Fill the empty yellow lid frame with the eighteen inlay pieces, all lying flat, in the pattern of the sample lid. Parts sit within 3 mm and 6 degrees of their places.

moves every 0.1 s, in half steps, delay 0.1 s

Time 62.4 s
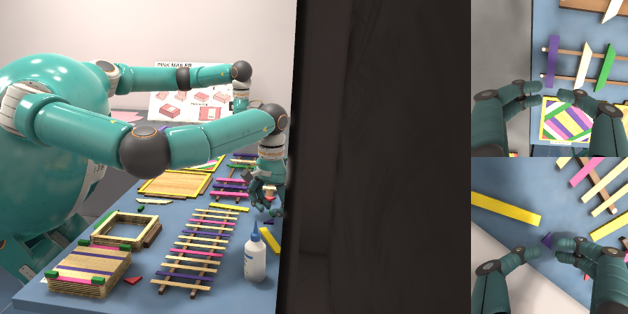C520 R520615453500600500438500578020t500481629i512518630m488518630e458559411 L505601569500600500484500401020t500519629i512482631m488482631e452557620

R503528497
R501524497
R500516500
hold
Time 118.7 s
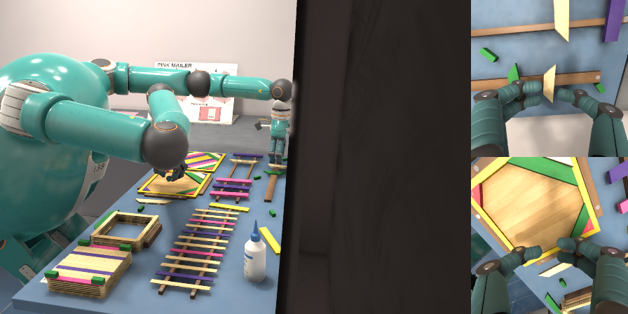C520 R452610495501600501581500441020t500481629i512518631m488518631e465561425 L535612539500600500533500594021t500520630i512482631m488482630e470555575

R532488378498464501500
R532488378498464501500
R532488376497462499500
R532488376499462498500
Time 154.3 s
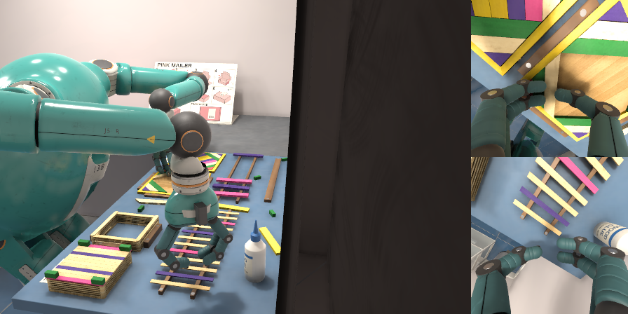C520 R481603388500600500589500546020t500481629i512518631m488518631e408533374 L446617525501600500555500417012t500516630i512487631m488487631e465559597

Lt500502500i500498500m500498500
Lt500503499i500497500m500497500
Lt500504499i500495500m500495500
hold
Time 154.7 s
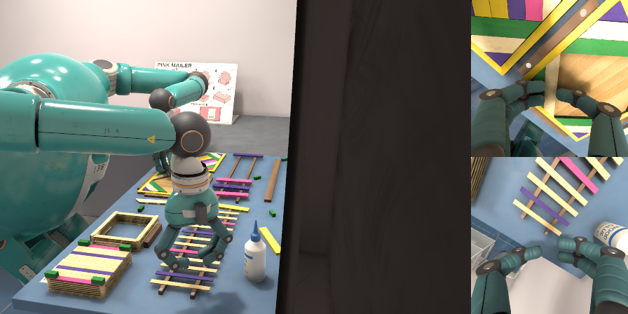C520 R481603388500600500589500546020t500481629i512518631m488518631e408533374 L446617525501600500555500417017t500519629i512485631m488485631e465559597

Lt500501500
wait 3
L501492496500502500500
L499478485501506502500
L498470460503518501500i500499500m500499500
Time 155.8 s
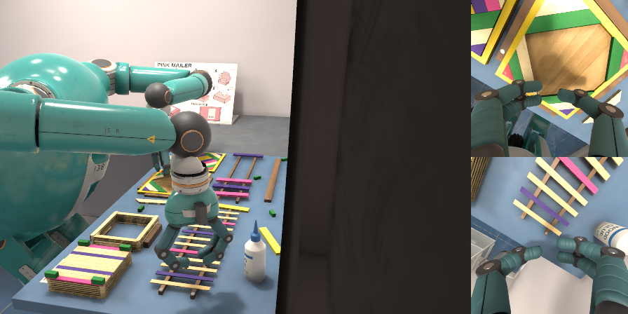C520 R481603388500600500589500546020t500481629i512518631m488518631e408533374 L445610511500600502535502406021t500520629i512482631m488482631e469556580

L493500388504550501500
L496506400503546501500
L497510420502536499500
L498512448499524498500
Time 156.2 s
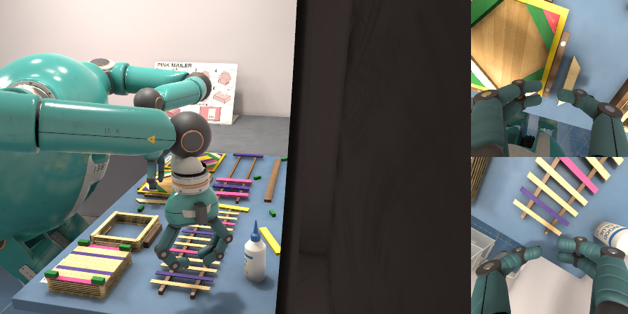C520 R481603388500600500589500546020t500481629i512518631m488518631e408534374 L444610488500600506500506400020t500519629i512482631m488482631e469554555

L499510473499512498500
L501506491
hold
L500500500498500501500
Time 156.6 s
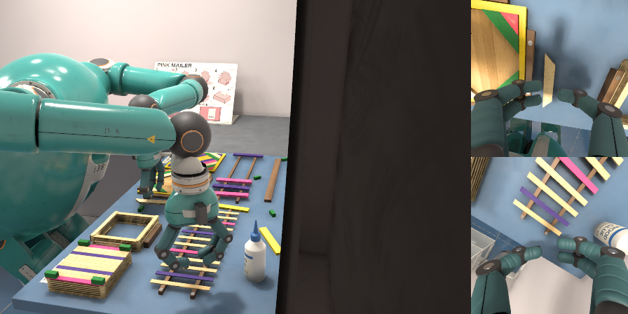C520 R481603388500600500589500546020t500481629i512518631m488518631e408533374 L444612480501600507488507401020t500519629i512482631m488482631e467555547

hold
L500500500500500500500
hold
hold
L500510506500502500500
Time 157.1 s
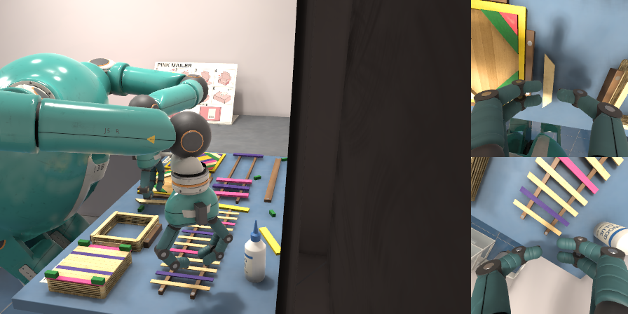C520 R481603388500600500589500546020t500481629i512518631m488518631e408533374 L444612480501600506488506401020t500519629i512482631m488482631e467555547

L502520510
L501526508
L499526504
L499520503
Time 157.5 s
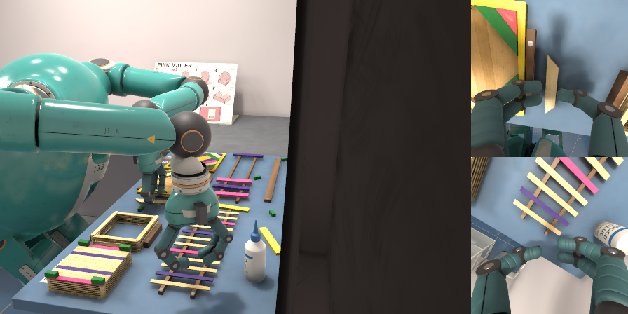C520 R481603388500600500589500546020t500481629i512518631m488518631e408533374 L444617482501600506487506401020t500519629i512482631m488482631e468557549

L500514500
hold
hold
hold
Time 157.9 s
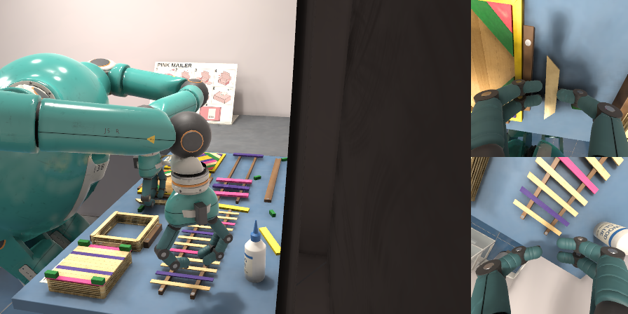C520 R481603388500600500589500546020t500481629i512518631m488518631e408533374 L444619482501600506487506401020t500519629i512482631m488482631e467559549

Lt500495500i500505500m500505500
hold
Li500505500m500505500
Lt500497500i500506500m500505500
Lt500501499i500501499m500501499
Lt500499498i500502498m500502498
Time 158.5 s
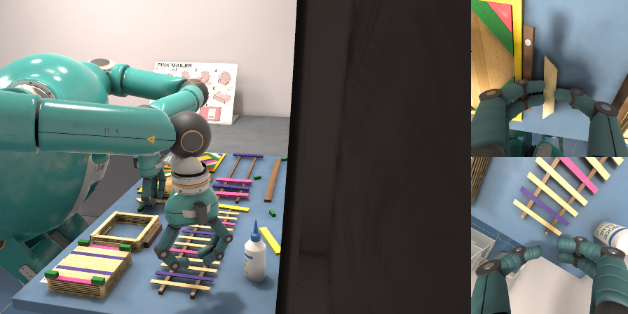C520 R481603388500600500589500546020t500481629i512518631m488518631e408533374 L444619482501600506487506401012t500515630i512486632m488486631e467558549

Lt500498498i500502498m500502498
Lt500496498i500503499m500502499
L503492501
L506478504500496500500
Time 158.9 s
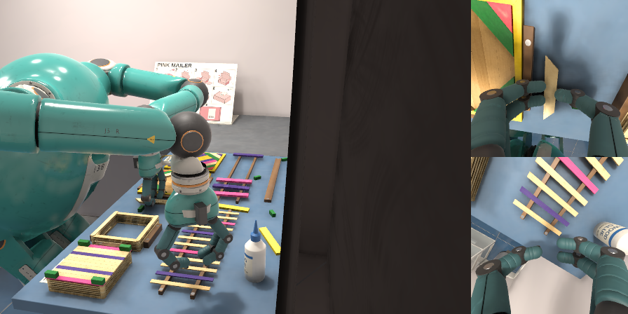C520 R481603388500600500589500546020t500481629i512518631m488518631e408533374 L444619482501600506487506401012t500516629i512487631m488487630e467558549

L519466518498478501500
L542462540497454499500
L561470557496436499500
L570486564496428499500
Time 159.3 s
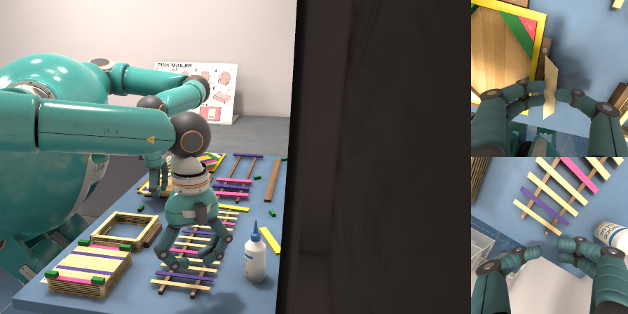C520 R480603388500600500589500546020t500481629i512518631m488518631e408533374 L449613486500600505504505400012t500516629i512487631m488487631e469555555

L563504558496432499500e504498577
L550514546497446499500
L532518529500466500500
L516516514500484500500
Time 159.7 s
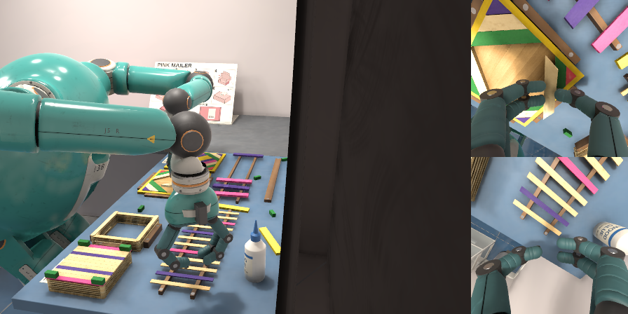C520 R481603388500600500589500546020t500481629i512518631m488518631e408533374 L462612499499600502552502415012t500516629i512487631m488487631e470556572

hold
L500504500
hold
hold
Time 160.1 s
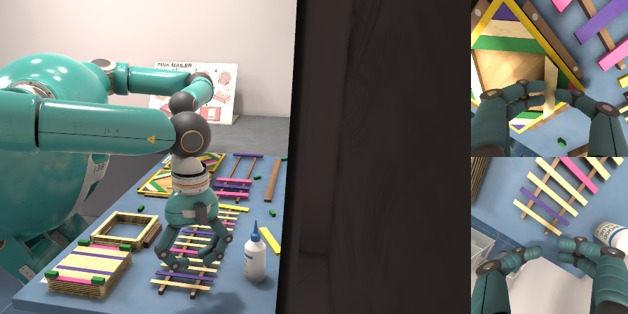C520 R481603388500600500589500546020t500481629i512518631m488518631e408533374 L464614499499600502556502417012t500516629i512487631m488487631e470557573

hold
hold
L497502499502500495500
L497506497504502492500
L497510497
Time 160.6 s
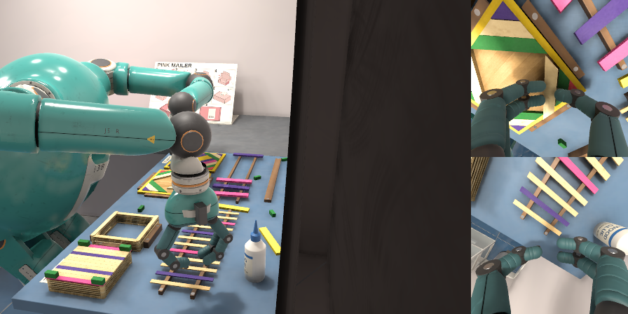C520 R481603388500600500589500546020t500481629i512518631m488518631e408533374 L463615499500600502555502417012t500516629i512487631m488487631e470556572

L499510498501500497500
L497506499
L495502498
L495504498497500503500
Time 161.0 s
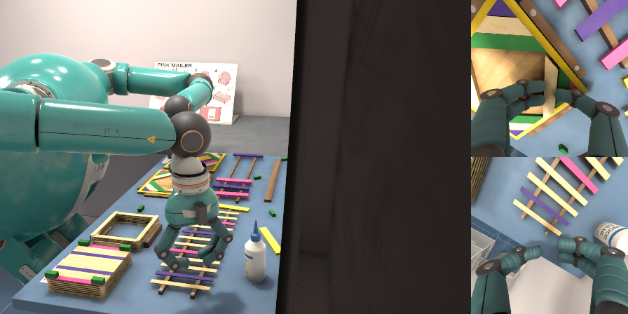C520 R481603388500600500589500546020t500481629i512518631m488518631e408533374 L463616499503600504555501416012t500516629i512487631m488487631e470557571

L499506498496500508500
L504504499
L506500498499500503500
L503500497
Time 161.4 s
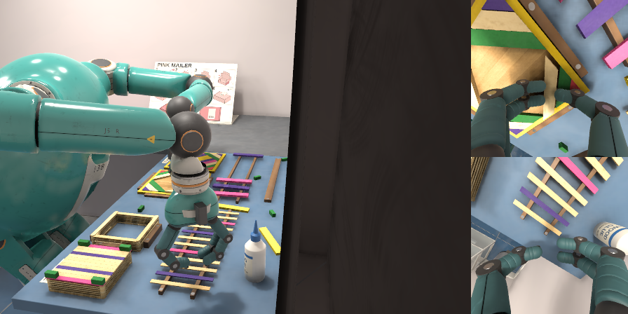C520 R481603388500600500589500546020t500481629i512518631m488518631e408533374 L463617499500600502555502416012t500515629i512487631m488487631e470558572

hold
hold
hold
L503494503
L504488505
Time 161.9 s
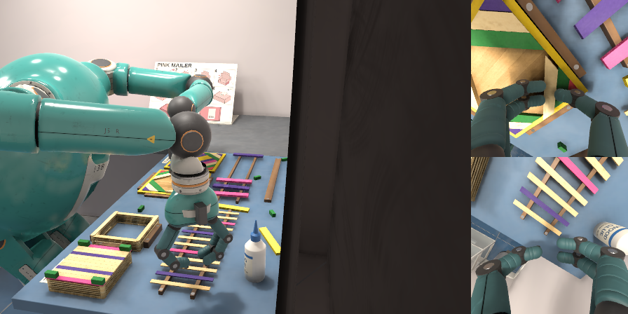C520 R481603388500600500589500546020t500481629i512518631m488518631e408533374 L463617498499600502555502416012t500515629i512487631m488487631e470558572

L504488505
L503494503
hold
L500498500
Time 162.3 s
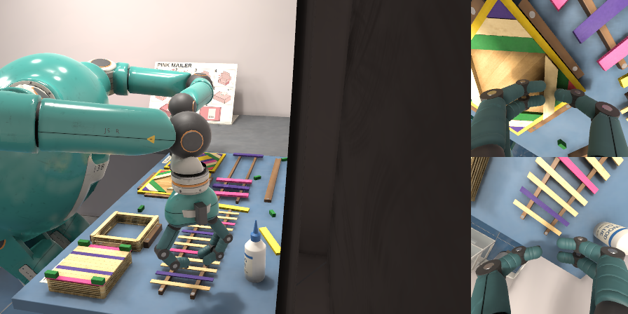C520 R481603388500600500589500546020t500481629i512518631m488518631e408533374 L464615499499600501555502416012t500515629i512487631m488487631e470557573

hold
hold
hold
L501500502504502494500
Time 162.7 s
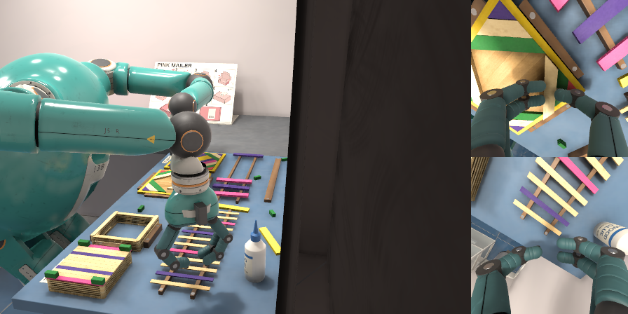C520 R481603388500600500589500546020t500481629i512518631m488518631e408533374 L464615499499600502555502416012t500515629i512487631m488487631e470557572

L501500502506502487500
L499504503505500490500
L498508501502500495500
L497508499
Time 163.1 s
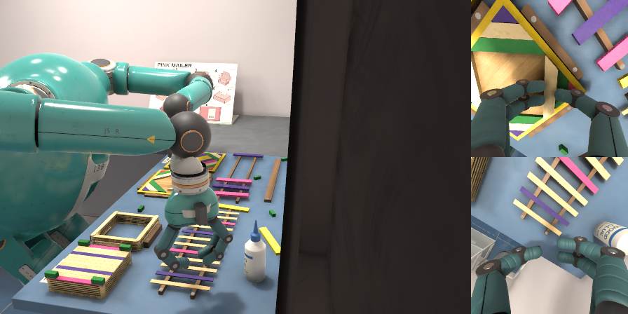C520 R480603388500600500589500546020t500481629i512518631m488518631e408533374 L464615500505600505555501416012t500515629i512487631m488487631e470556571

L495504498
L497504497498500505500
L499504498496500508500
L504504499496500506500
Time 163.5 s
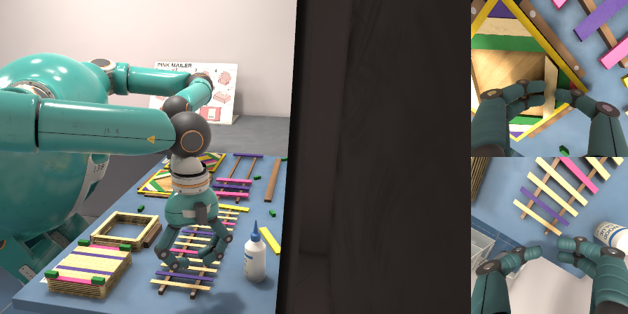C520 R481603388500600500589500546020t500481629i512518631m488518631e408533374 L463616499504600504554501416012t500515629i512487631m488487631e470557570

L506502498i500504497
hold
hold
hold
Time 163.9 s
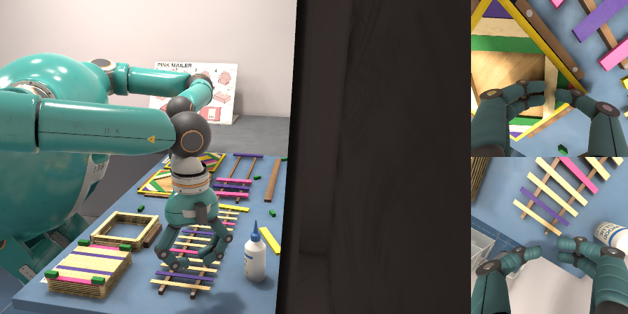C520 R481603388500600500589500546020t500481629i512518631m488518631e408533374 L464617499502600503554501416012t500516629i512487631m488487631e470557571

Lt500498499i500502499m500501500
Lt500500499i500500501m500501500
Lt500502500i500498500m500498500
Lt500503500i500497500m500497500
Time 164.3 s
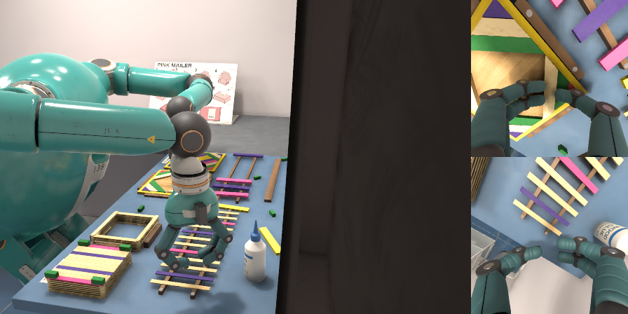C520 R481603388500600500589500546020t500481629i512518631m488518631e408533374 L464617499502600503554501416012t500516629i512487631m488487631e470557571

Lt500503501i500495500m500495500
Lt500502500i500496500
Lm500498500
hold
hold
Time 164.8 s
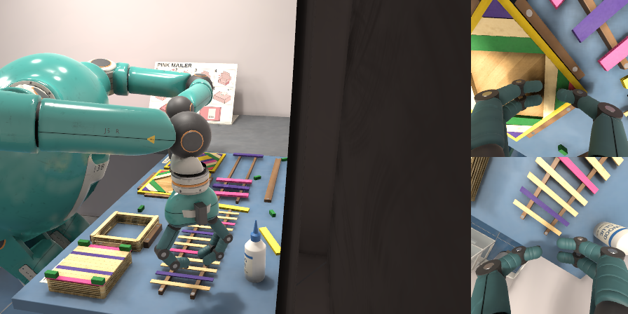C520 R481603388500600500589500546020t500481629i512518631m488518631e408533374 L464617499502600503554501416020t500519629i512482631m488482631e470557571

hold
L506490498500502500500
L513476495500506500500
L536468489500524500500
L571468479499546503500
L595476470499562503500
